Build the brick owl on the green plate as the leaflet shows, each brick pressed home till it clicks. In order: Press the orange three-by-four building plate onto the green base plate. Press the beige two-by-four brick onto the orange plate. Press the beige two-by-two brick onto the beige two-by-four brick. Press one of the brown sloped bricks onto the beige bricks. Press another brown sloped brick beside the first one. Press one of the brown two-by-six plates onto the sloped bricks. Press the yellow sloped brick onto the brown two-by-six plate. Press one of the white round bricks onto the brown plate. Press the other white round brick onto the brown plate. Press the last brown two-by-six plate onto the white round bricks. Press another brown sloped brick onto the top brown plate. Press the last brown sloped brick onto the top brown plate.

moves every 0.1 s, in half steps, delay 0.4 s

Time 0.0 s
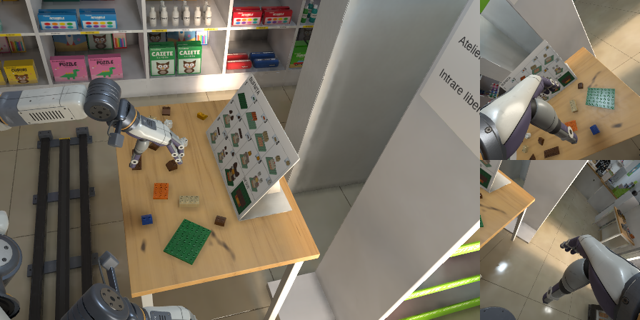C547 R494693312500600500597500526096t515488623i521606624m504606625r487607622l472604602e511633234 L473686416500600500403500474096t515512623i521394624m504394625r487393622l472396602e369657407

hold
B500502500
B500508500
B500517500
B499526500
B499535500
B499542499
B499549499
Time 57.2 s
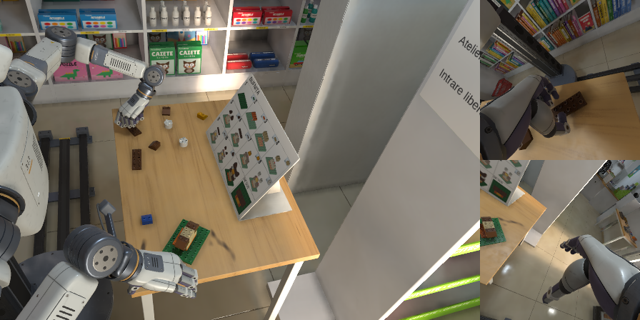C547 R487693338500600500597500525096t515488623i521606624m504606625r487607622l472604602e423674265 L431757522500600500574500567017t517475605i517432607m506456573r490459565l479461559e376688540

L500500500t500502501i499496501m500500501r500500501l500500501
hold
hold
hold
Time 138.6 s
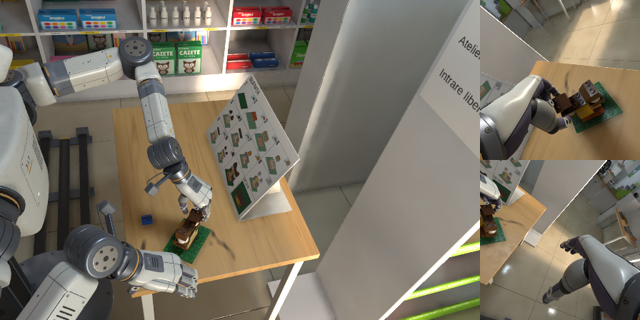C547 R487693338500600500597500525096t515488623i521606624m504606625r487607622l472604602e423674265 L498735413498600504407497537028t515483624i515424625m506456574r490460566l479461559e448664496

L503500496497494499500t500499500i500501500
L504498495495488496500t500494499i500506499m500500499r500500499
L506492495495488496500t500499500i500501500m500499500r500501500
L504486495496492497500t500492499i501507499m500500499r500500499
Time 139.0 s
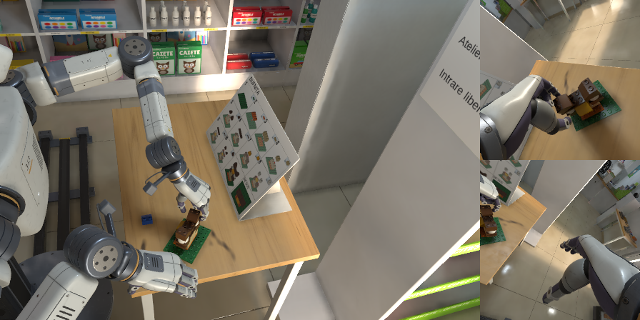C547 R487693338500600500597500525096t515488623i521606624m504606625r487607622l472604602e423674265 L498735413498600504407496537028t515483624i515423625m506457574r490460566l479461559e448664496

L503486496t500502501i500498501m500500501r500500501
L501490497500498500500
L500496500500498500500
Li500499500
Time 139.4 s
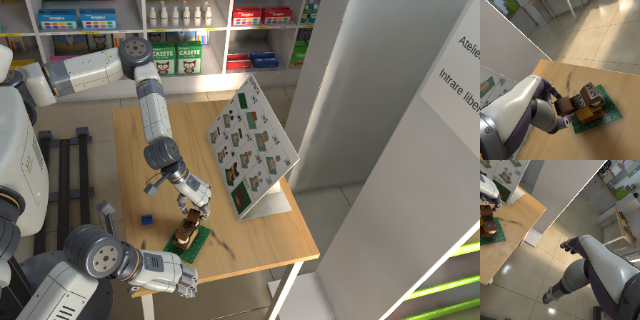C547 R487693338500600500597500525096t515488623i521606624m504606625r487607622l472604602e423674265 L499734412500600501405500530023t515479624i515427625m506456574r490460566l479461559e448664496

hold
hold
Lt500494500i500506500
hold
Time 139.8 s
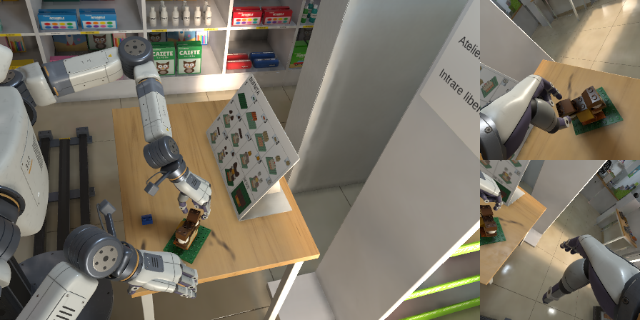C547 R487693338500600500597500525096t515488623i521606624m504606625r487607622l472604602e423674265 L499733412500600500404500529026t515481625i515425626m506457574r490460567l479461559e448664495

Lt500494500i500506500
Lt500495500i500506500
Lt500495500i500506500
Lt500495499i500506499m500500499r500500499
Lt501488496i502513496m500500497r500500497l500500498
Lt502480494i503520493
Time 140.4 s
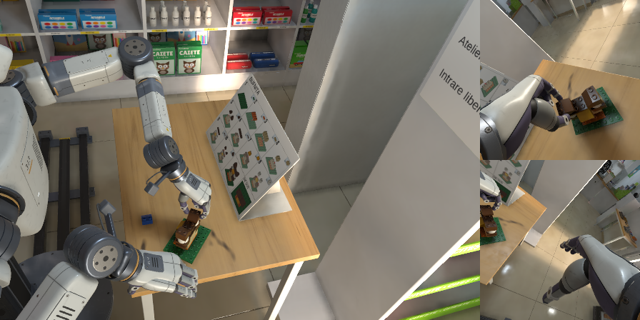C547 R487693338500600500597500525096t515488623i521606624m504606625r487607622l472604602e423674265 L499733412500600500404500529017t515475625i515431626m506457574r490460567l479461559e448664495

L500498500t502479493i503520493m500500497r500500497l501500497
L500496500t502478493i503520493m500500497r500500497
L500494500500504500500m500500497r500500497l501499498e498492501
L502496504500512500500m500500497r500500497l500500498e495492507
L502496504500516500500i503521493m500500497r500500497l500500498
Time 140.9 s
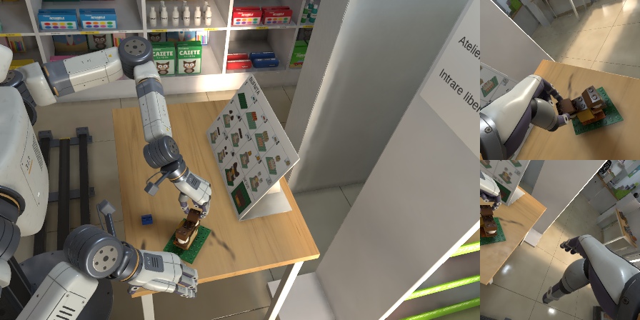C547 R487693338500600500597500525096t515488623i521606624m504606625r487607622l472604602e423674265 L499733412500600500404500529015t515474624i515434625m507456572r490460564l479461557e448664495

L500498504500514500500
L499498503500510500500t501479494m500500497r500499497l500499498
hold
L500500500m500500497l500499498
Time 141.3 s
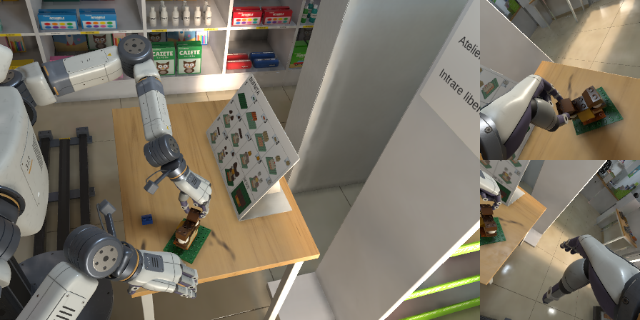C547 R487693338500600500597500525096t515488623i521606624m504606625r487607622l472604602e423675265 L499732412500600500406500535014t515474624i516433625m507456568r491460560l479460554e447662497

Lt502479494m500499498r499499498
hold
L500500500499498498500
L498502501502496495500
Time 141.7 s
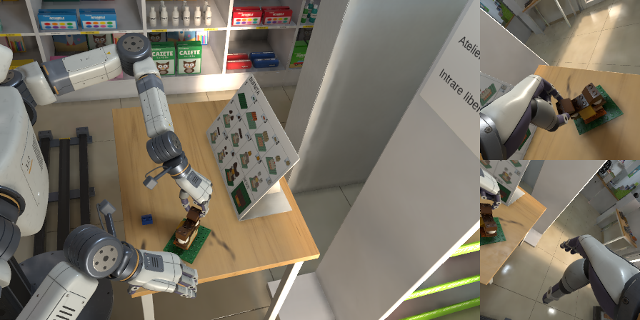C547 R487693338500600500597500525096t515488623i521606624m504606625r487607622l472604602e423674265 L499731413500600501408500540014t515474624i516433625m507456565r491459558l479459553e447662498

L496504502503498494500t503479494m500499499r500498499l500499499
L497506499
L500506500
L500506500
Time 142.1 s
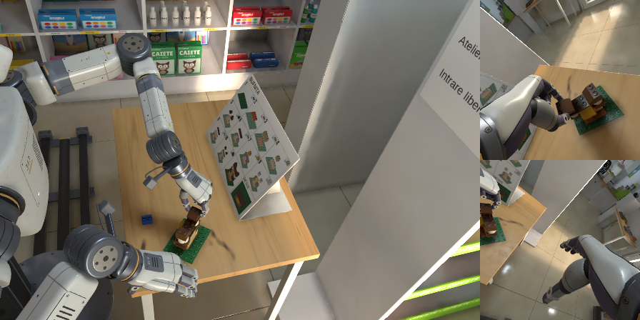C547 R487693338500600500597500525096t515488623i521606624m504606625r487607622l472604602e423674265 L499732413502600501407502538015t515474624i516433625m507455563r490458556l479459551e447663498

L500504500
L500504500
hold
hold
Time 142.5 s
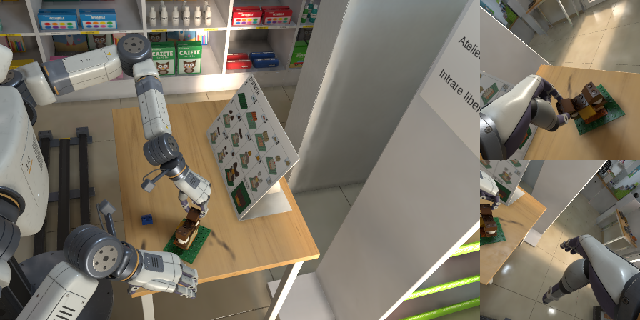C547 R487693338500600500597500525096t515488623i521606624m504606625r487607622l472604602e423674265 L499733413503600502408502538015t515474624i516433625m507454562r490457555l478458551e447663497

hold
L500506500
L500510500
L500514500
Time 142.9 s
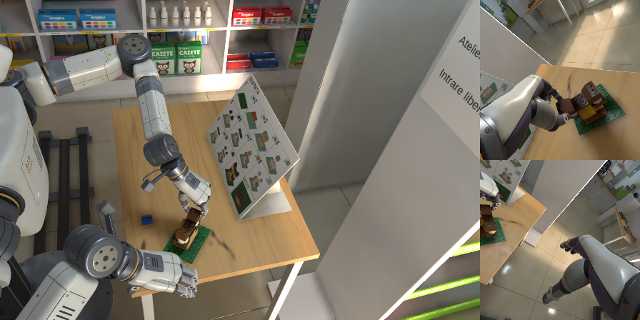C547 R487693338500600500597500525096t515488623i521606624m504606625r487607622l472604602e423674265 L499733413503600502408502538015t515474624i516433625m507454562r490457555l478458551e447663497

L500516500
L500520500
L499520498
hold
L500518500
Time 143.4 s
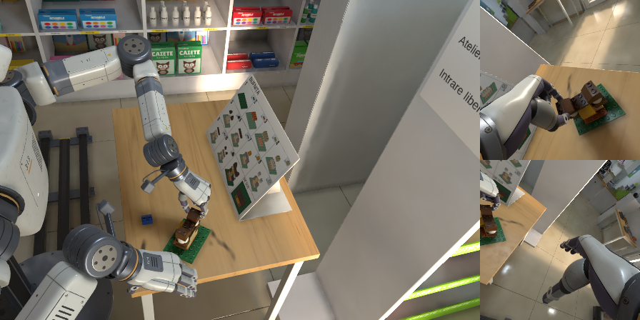C547 R487693338500600500597500525096t515488623i521606624m504606625r487607622l472604602e423674265 L499734413504600502408503538015t515474624i516433625m507454562r490457555l478458551e447664497

L500514500
L500510500
L500506500e501496497
L498502501e499490498
Le500496500
hold
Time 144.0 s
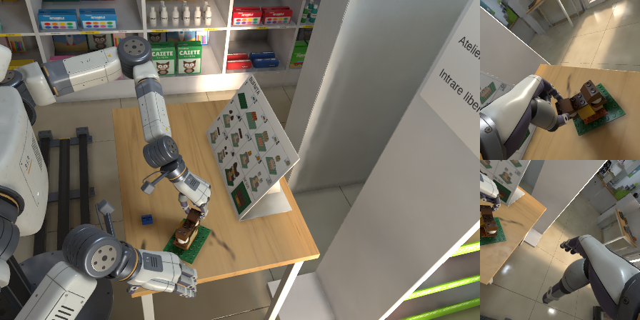C547 R486693338500600500597500525096t515488623i521606624m504606625r487607622l472604602e423675265 L499734413504600502408503538015t515474624i516434625m507454562r490457555l478458551e447665497

L500502500
hold
Lt502484496i502515496
Lt500494499i500505499
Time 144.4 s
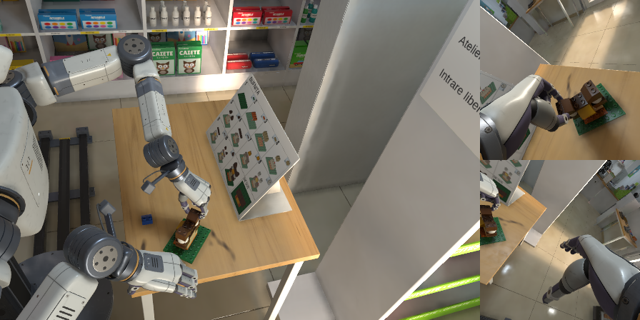C547 R487693338500600500597500525096t515488623i521606624m504606625r487607622l472604602e423674265 L499734413503600502408502538015t515474624i516433625m507454562r490457555l478458551e447664497

L500500500t500501500i500499500
L500498500t500503500i500497500
L500494500t500505500i500495500
L500480500t500511500i500488500m500501505r500502504l500502504
L496462497t500509500i500490500m500501506r500501503l500501503
L482440491i500494500m500500506r500502507l501502506
L463426481m500500506r500501504l500501503e490450498
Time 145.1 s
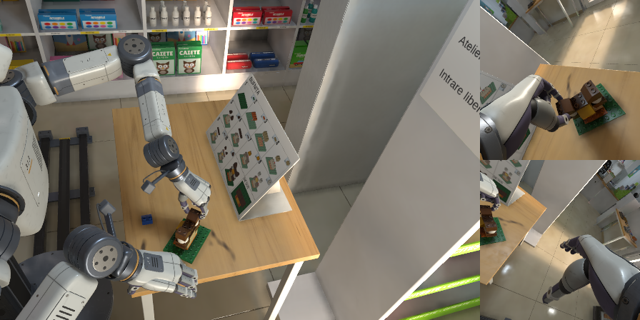C547 R487693338500600500597500525096t515488623i521606624m504606625r487607622l472604602e423674265 L499734413503600502408502538020t515477624i516430625m507454562r490457555l478458551e447663497

L430430464499500503500m500501505l500500503e493450490
L402450450m500501504r500500502l500500502e499456480
L394470447497500504500m500501503r500500502e504464469
L404482453r500500502
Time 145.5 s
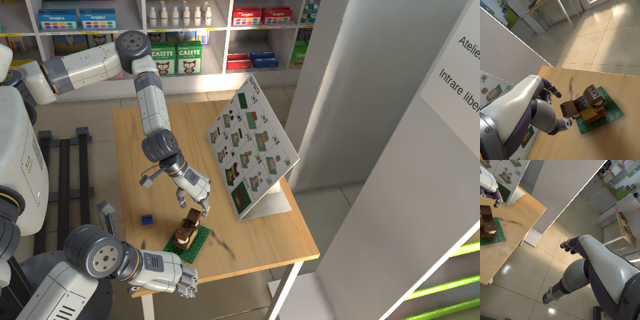C547 R487693338500600500597500525096t515488623i521606624m504606625r487607622l472604602e423674265 L496722411503600502408503538033t515486624i516421625m507455569r490459562l478460556e446657498

L422492462499500503500r500500502l501500501
L437494470500500504500r500500502
L458496479l500500501
L475498486l500501501
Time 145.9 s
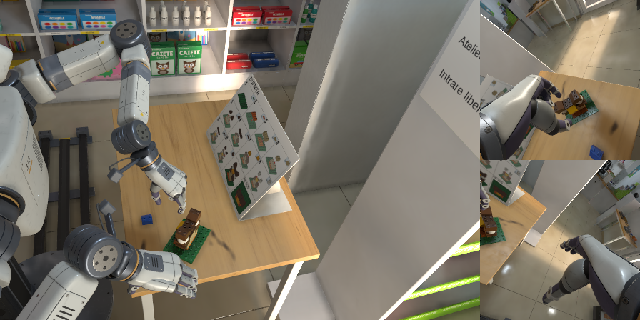C547 R487693338500600500597500525096t515488623i521606624m504606625r487607622l472604602e423674265 L477715402502600500408502538033t515486624i516421625m507457574r490459564l478460558e446649492

L488500495
hold
hold
hold
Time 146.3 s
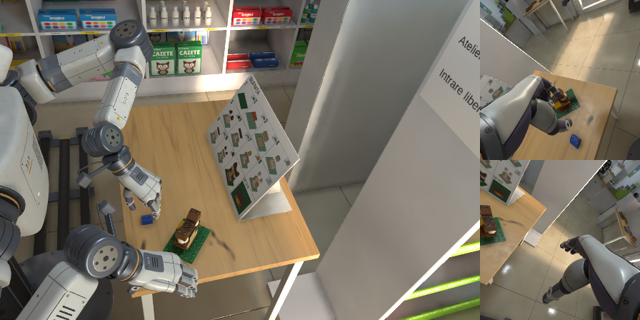C547 R487693338500600500597500525096t515488623i521606624m504606625r487607622l472604602e423674265 L465714396500600500407500538033t515486624i516421626m507457574r490459566l478461559e448647487

hold
hold
hold
hold
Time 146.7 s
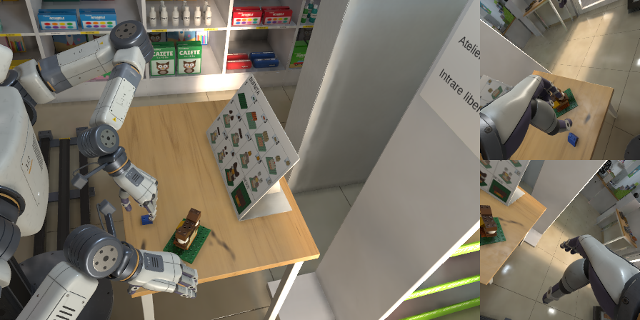C547 R487693338500600500597500525096t515488623i521606624m504606625r487607622l472604602e423674265 L465714396500600500407500538033t515486624i516421626m507457574r490459566l478461560e448647487

hold
hold
hold
hold
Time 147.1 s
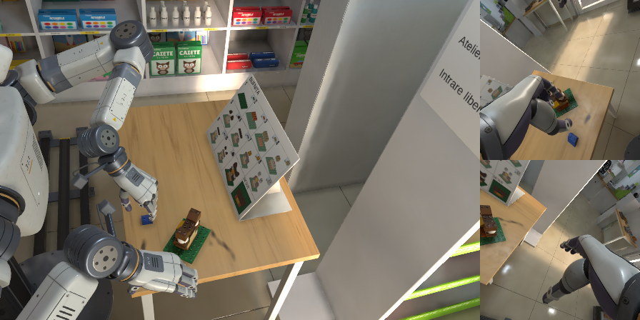C547 R487693338500600500597500525096t515488623i521606624m504606625r487607622l472604602e423674265 L465714396500600500407500538033t515486624i516421625m507457574r490459566l478461560e448647487

hold
hold
hold
hold
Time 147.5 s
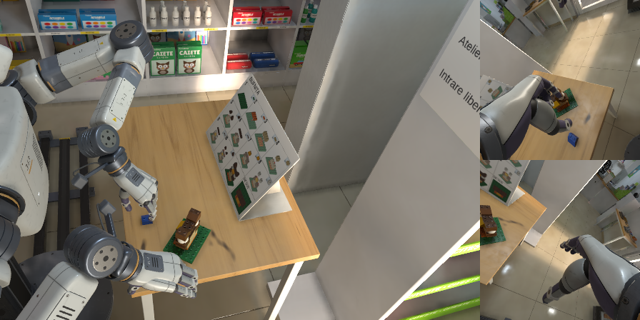C547 R487693338500600500597500525096t515488623i521606624m504606625r487607622l472604602e423674265 L465714396500600500407500538033t515486624i516421626m507457574r490459566l478461560e448647487

done
